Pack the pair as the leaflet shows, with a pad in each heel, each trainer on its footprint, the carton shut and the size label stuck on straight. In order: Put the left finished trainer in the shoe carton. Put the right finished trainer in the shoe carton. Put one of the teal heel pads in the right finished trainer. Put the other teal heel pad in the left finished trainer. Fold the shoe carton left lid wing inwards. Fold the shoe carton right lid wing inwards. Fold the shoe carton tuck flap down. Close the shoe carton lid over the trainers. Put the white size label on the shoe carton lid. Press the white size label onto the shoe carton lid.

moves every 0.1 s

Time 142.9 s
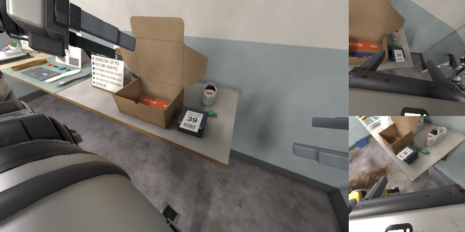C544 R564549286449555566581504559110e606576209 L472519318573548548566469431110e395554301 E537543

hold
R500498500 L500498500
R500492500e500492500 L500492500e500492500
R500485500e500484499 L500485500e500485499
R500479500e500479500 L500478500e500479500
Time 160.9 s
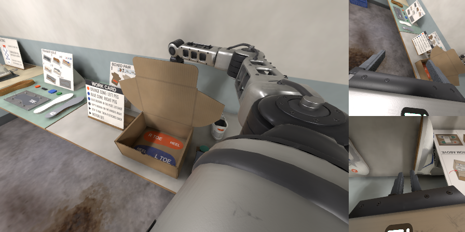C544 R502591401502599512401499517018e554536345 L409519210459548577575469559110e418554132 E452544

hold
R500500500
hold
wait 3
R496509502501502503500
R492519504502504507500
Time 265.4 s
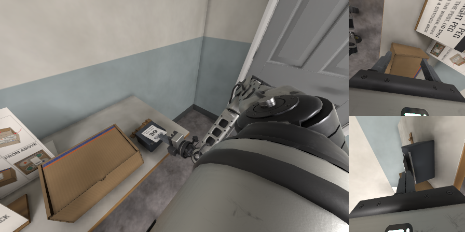C544 R482616335423524560519597485000e565555337 L403585248478593530424464555079e391524165 E452544

R497483503
R497481503
R497480502
R497478502
R494473501
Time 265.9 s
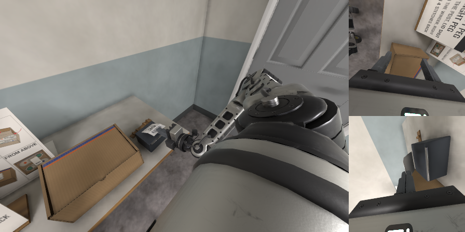C544 R480605336423524560519597485000e570549336 L403585248478593530424464555079e391524165 E452544

R487470498501501500500
R473473494501503500500e478507510
R458478491501503501500e456517517
R451482488501503501500
R451484485500503501500
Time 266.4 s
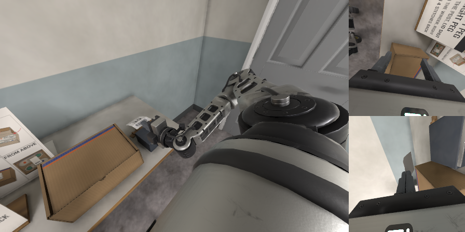C544 R463591332426522563517597486000e555553342 L403584248478593530424464555079e391524165 E452544

R453486479
R456489472500500500500e439517500
R460495465e438519492
R464501460e439523483
R467505458500502500500e441526475
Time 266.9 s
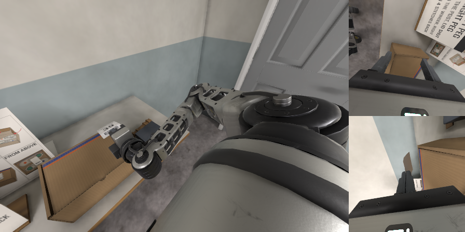C544 R440587316427522564517597485000e521565339 L403585248478593530424464555079e391524165 E452544

R469505460501503501500e445524470
R475505468501503501500e459518473
R484503479
R492501489500501501500
R497501496
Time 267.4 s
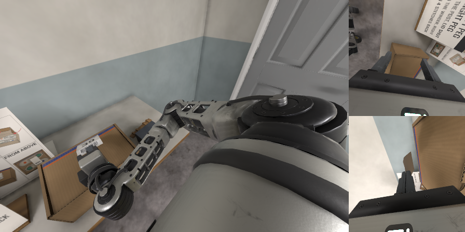C544 R428589301429521568515598486000e502573327 L403584249478593530424464555079e391524165 E452544

hold
hold
R500500500
hold
R500502500
R500510500
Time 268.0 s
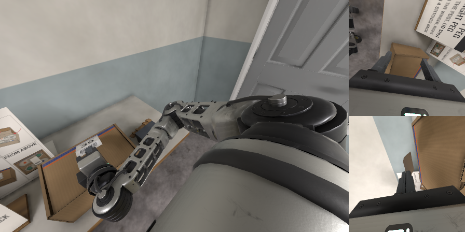C544 R428590301429520568514598486000e502573326 L403584248478593530424464555079e391524165 E452544

R499519500
R499523500
R500524499499500498500
R502523497494500494500
R503521496490500490500e503502500
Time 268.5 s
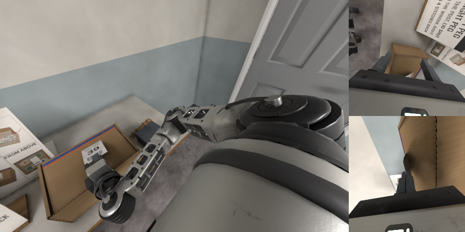C544 R428602300431529566520596480000e504578324 L403584248478593530424464555079e391524165 E452544

R503518497489500489500
R501515499490499490500
R501510500494500494500
R500503500498500498513
R500499501
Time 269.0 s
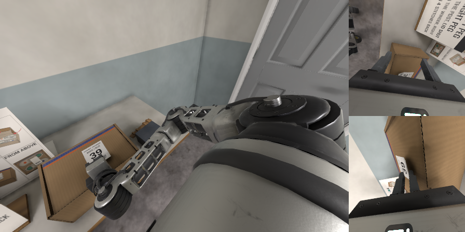C544 R429607300435544562531590469013e505578325 L403585248478593530424464555079e391524165 E452544

R500498501
hold
hold
hold
R506496495
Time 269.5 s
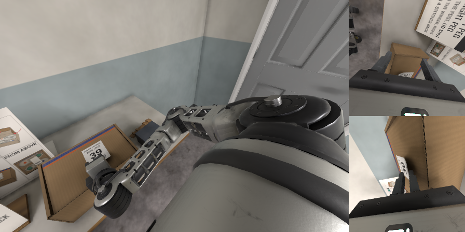C544 R429607300435544562532590469013e505578325 L403585248478593530424464555079e391524165 E452544

R511492489500500499503
R510491490496500495500
R505492495490500490492
R499494502485500485500
R494495506482500481500e494488506
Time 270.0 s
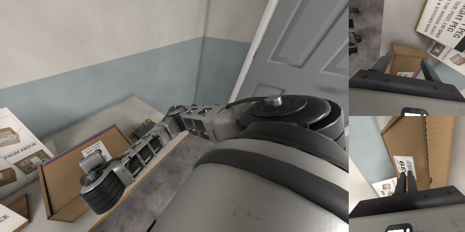C544 R432603297442561555544580458006e505577325 L403585248478593530424464555079e391524165 E452544

R493494507480500479500
R493494506479500479494
R495499505481500481500
R496505504485500485500
R496515503491500491500
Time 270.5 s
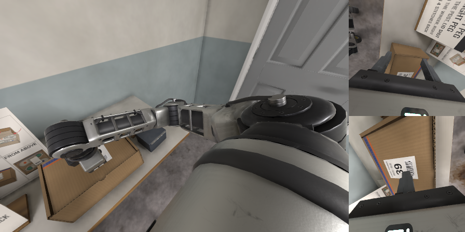C544 R428603300472592527566539436000e500572326 L403585248478593530424464555079e391524165 E452544

R497523503
R498522502
R499516502
R499508501
hold
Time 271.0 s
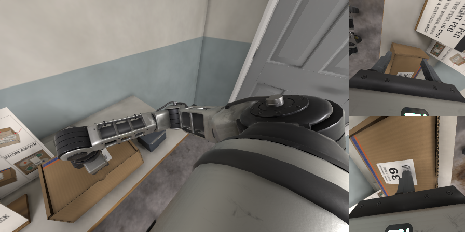C544 R427610301473593526567538436000e501574326 L403584249478593530424464555079e391524165 E452544

R498498503
R494493507
R486493514
R482497517
R487505513
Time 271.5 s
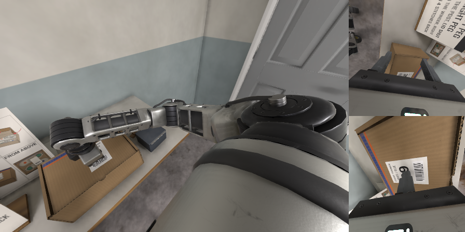C544 R422608307473593526567537436000e499572326 L403585248478593530424464555079e391524165 E452544

R494510506
R498507501
R499503501
R496498503
R493493507
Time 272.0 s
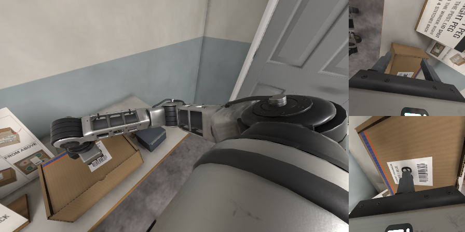C544 R420609309473593526567537436000e499572326 L403585248478593530424464555079e391524165 E452544

R486494513
R482498516
R487504513
R494508507
R499507502
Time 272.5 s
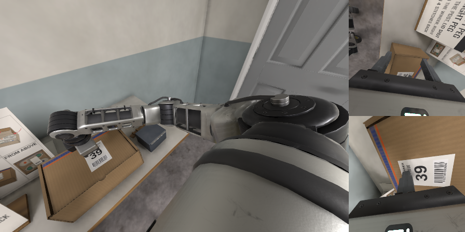C544 R414609314473593526567537436000e495570325 L403584249478593530424464555079e391524165 E452544

hold
R499499500
R499494501
R499493501
hold
